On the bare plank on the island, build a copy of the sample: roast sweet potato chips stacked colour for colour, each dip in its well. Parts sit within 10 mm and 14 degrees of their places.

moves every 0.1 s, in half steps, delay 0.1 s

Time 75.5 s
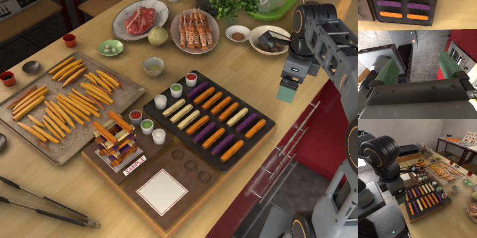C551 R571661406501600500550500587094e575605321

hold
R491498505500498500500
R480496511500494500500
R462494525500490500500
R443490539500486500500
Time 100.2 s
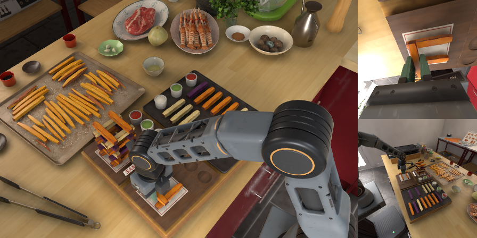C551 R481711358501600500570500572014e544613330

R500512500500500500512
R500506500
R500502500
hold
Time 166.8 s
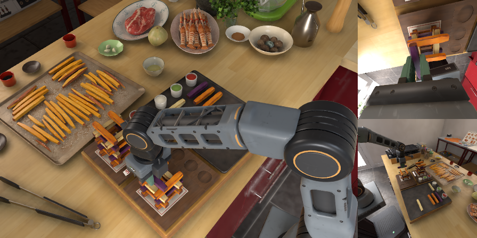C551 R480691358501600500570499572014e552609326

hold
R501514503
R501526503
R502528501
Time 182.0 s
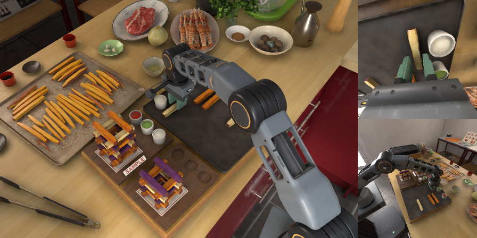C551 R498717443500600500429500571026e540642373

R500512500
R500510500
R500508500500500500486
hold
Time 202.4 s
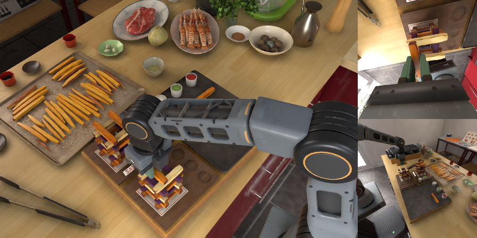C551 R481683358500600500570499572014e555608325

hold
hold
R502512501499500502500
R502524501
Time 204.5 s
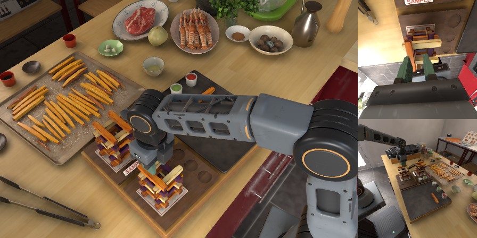C551 R483682364499600500561501580026e555608326

R535520583500464500500
R534526581502464501500
R535528579502462501500
R534530581502462501500
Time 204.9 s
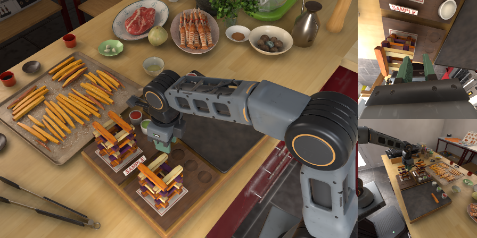C551 R491687381499600499536501593026e555609331

R533528583503464499500
R534528581503464499500
R533528578502464501500
R533530578500464500500
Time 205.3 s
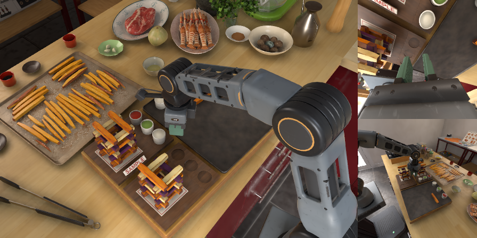C551 R498693399500600499509501600026e552612340

R532530580501462498500
R532528580503462499500
R534528581502464501500
R535528579502464501500
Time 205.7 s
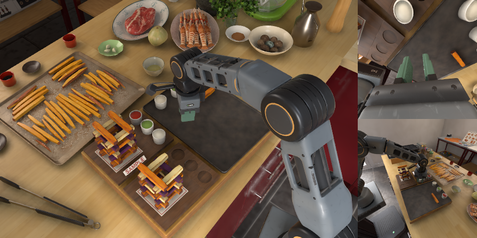C551 R505699416500600499481501598026e550617350

R534528581502462501500
R532528580502464501500
R532530580502464501500
R533530578503464499500
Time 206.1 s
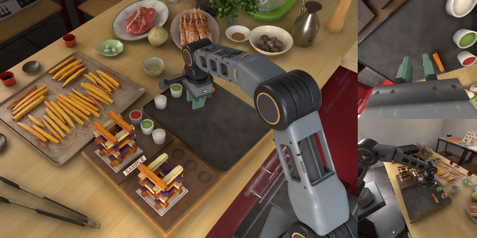C551 R513705434500600499455501589026e550625362

R532530576503464499500
R528530570502466501500
R520528551500474500500
R512522533500484500500
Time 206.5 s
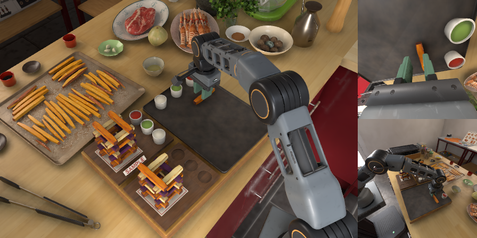C551 R519712449500600499434500575026e550636373

R506516517502492501500
R503510508
hold
hold
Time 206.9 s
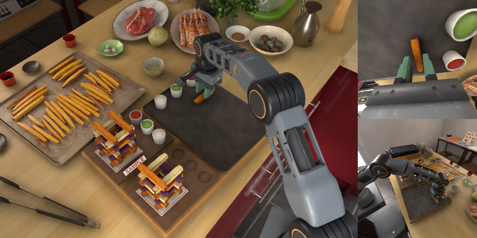C551 R521715453500600500430500571026e550641377

R498500499
hold
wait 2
R500502500500498500500
R498506499
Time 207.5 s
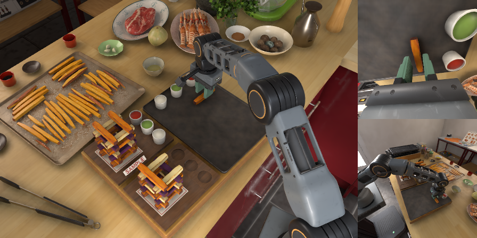C551 R521715453500600500430500571026e550641377

R496510498501498498500
R496510498501498498500
R498512499500498500500
R500512500
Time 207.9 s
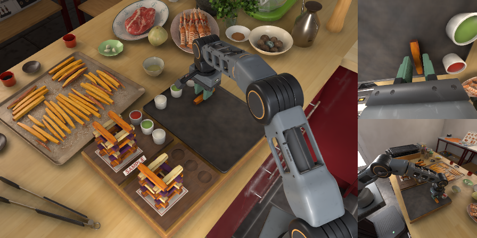C551 R520717453501600500429500570026e550641377

R502512501
R500510500
R500510500500500500486
hold
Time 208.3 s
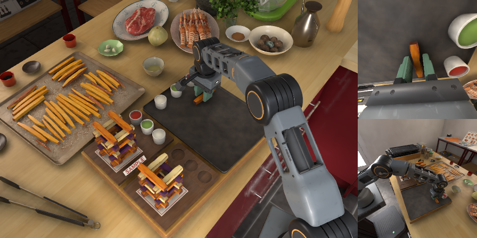C551 R520719453500600500428500570026e550642378

hold
R501500498
hold
R500500500
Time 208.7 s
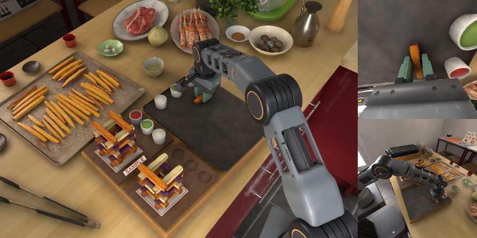C551 R520720453500600500428500570019e549642378

hold
hold
hold
R500482500500502500500
R498462495500508500500
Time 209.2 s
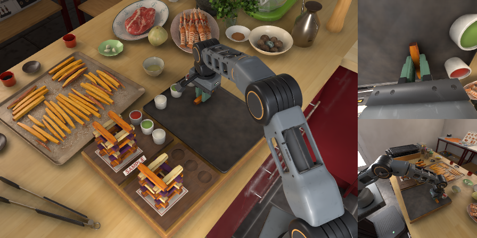C551 R520720453500600500428500570014e549642378

R492448477500520500500
R485442457500532500500
R479448440500538500500
R475458429498540499500
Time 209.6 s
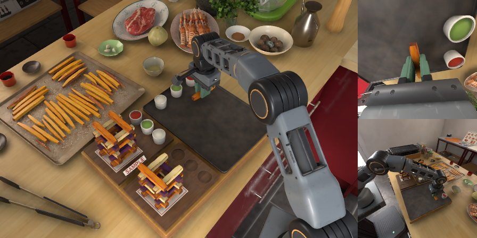C551 R518710448500600500439500579014e550635373

R474466427498540499500
R472470426498538499500
R473472424498538499500
R473474424498540499500
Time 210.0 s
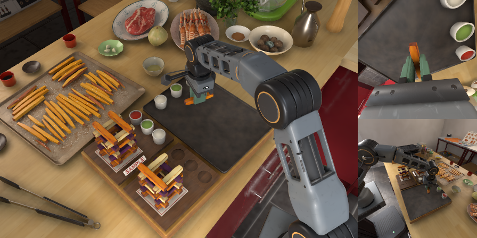C551 R513702432501600500465500594014e550624361

R473474424500538500500
R473474424499538502500
R473474424497538501500
R473474424498540499500
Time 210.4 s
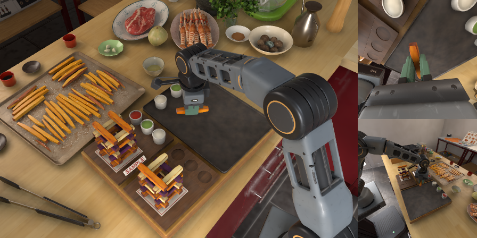C551 R507696416500600501493499600014e552617350

R473474424498540499500
R473474424498538499500
R473474424498538499500
R473474424498538499500
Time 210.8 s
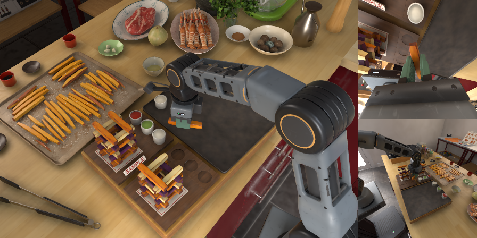C551 R501691399500600500523500597014e554612340

R473474424499538502500
R473476424499538502500
R473476424498538499500
R473480429498538499500
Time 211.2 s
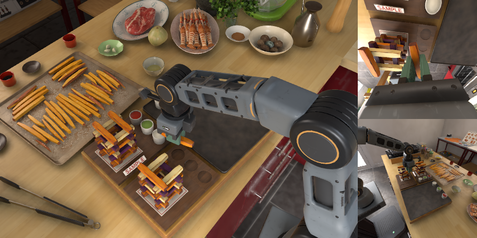C551 R495685383500600500550500587014e557609331

R478488442498530499500
R485494457498520499500
R490502477500512500500
R494506489
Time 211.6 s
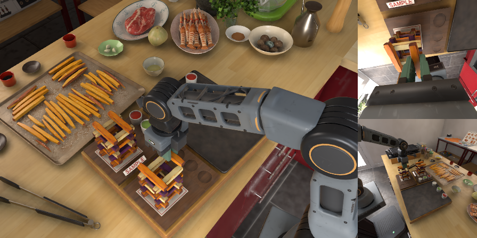C551 R491682370500600500568500573014e559608326

R498504495
R501502498497500501500
hold
hold
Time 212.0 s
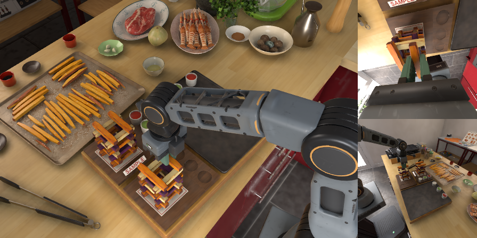C551 R490683368500600500570500572014e559607326

R499512502
R499524502
R499528502501498498500
R500526500
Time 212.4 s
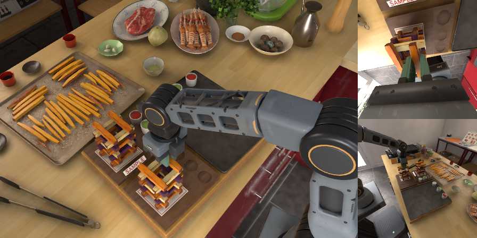C551 R490686368500600499570501572014e558608327

R500520500
R500512500502500501512
hold
R500502500
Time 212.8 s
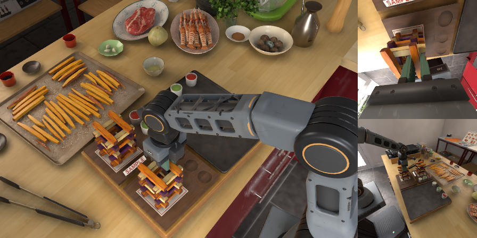C551 R490690368501600500569500572014e557608327

hold
hold
hold
hold
hold
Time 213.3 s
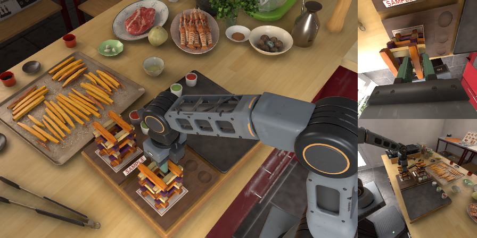C551 R490691368500600500569500572026e557608327

R500482500
R500464504
R505458526501500503500
R510466554503500503532
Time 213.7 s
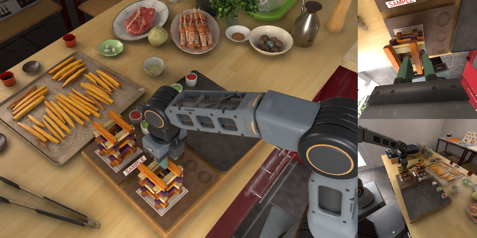C551 R490685369500600501569500572026e558608327

R514488581505502504500
R518510600504502506500
R519524607504500506500
R520530610507500505500
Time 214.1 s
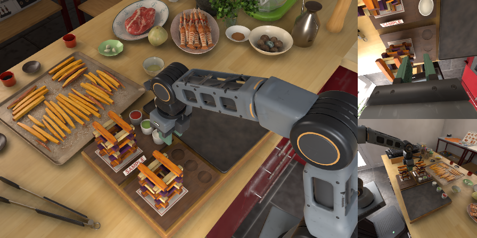C551 R493684387496600503570501572033e557609331

R520532610507500505500
R520532610507500505500
R520530610507500505500
R520532610509500506500
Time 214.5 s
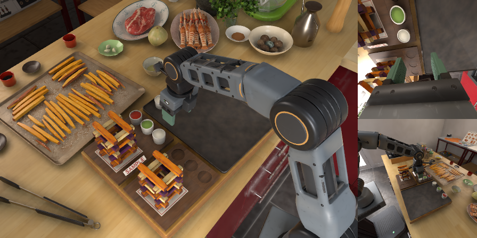C551 R498691411493600506570500572058e552614343

R520532610508500507500
R519532607506500507500
R519530607507502505500
R518532609507502505500
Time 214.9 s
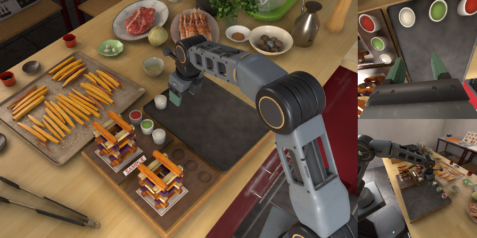C551 R502697434488599510570501572058e549622357

R519532607506500507500
R519532607508500507500
R519532603509500506500
R516532593507500505500
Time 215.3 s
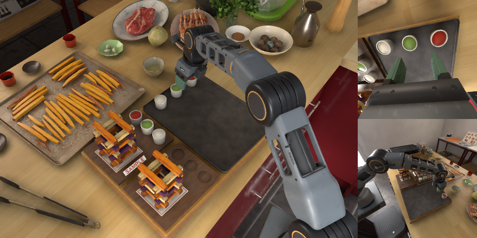C551 R506704458484598515570501572058e548636373

R513530570
R506526543503500503500
R502518522
R500512511
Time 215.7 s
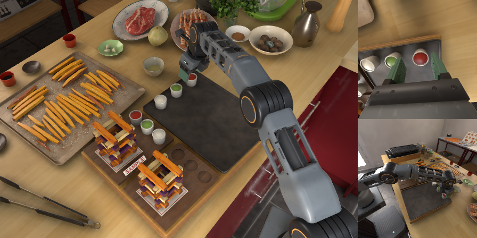C551 R509710471481597517570501572058e548652383

hold
R499502502
hold
hold
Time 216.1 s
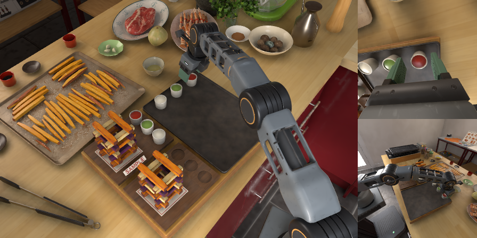C551 R509711472481597517570501572058e548655384

hold
R502502501
R503504503503500499500
R503508503
R502508501
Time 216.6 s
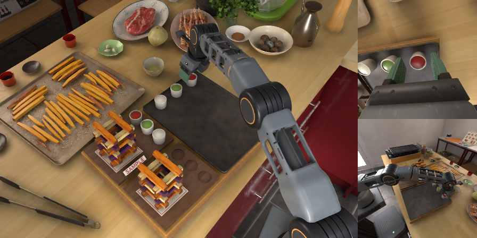C551 R509712472482597518570500572058e548655384

R500510500
R500510500
R500510500
R500510500
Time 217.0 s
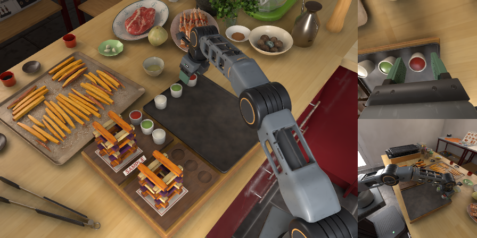C551 R509714472482597518570500572058e548655384

R500510500
R500510500
R500510500
R500508500500500500477
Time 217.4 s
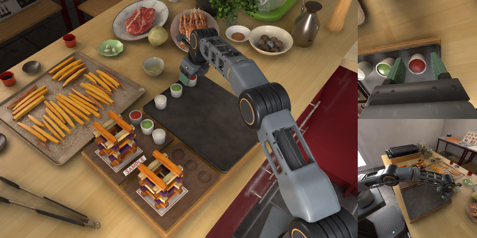C551 R509716472482597518570500572058e548656385

R500506500
hold
hold
hold
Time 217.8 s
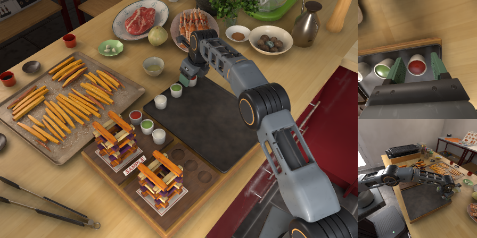C551 R509717472482597518570500572054e548656385

hold
R500500500
hold
hold
R500484500
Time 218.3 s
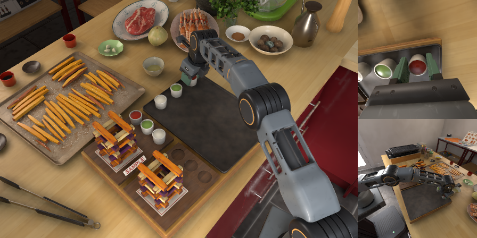C551 R509717472482597518570500572040e548656385

R498466495
R495448474
R491442449
R487450426
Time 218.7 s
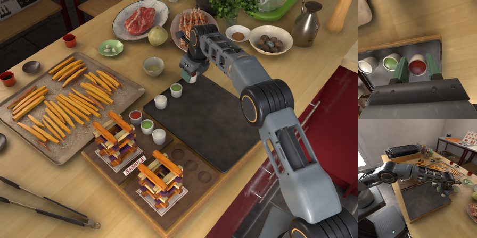C551 R509709469482597519570500572040e548651382

R484468407
R483482398
R482490396
R482496396
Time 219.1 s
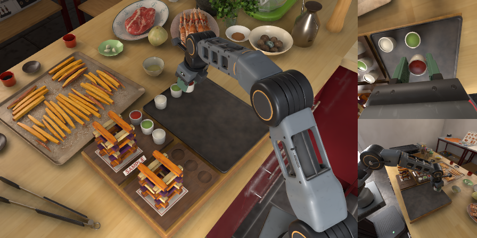C551 R505703449481596519570499572040e549631368

R481498397
R481498397
R481498397
R481498397
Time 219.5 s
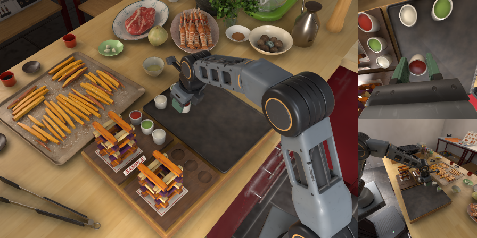C551 R501702426482596519570499572040e551619354

R481498397
R482502400
R484506407
R486510427
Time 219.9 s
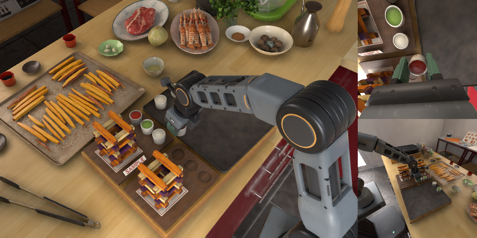C551 R497703404482596519570499572040e554612341

R489512452
R495512474
R499510487
R498508495
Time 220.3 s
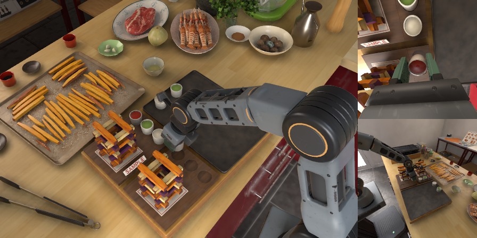C551 R495705395482597519570499572040e555610336

R498506499
hold
hold
hold
R500500500
